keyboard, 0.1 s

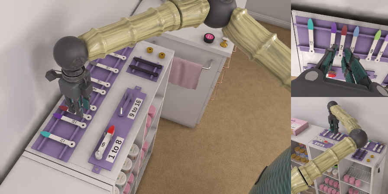R -140 794 553, 1 100 -1, 48 0 88, 24. Camera 862, 7 79 60, 100 -9 0

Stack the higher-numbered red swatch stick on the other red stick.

> a2 f8 w2 q2
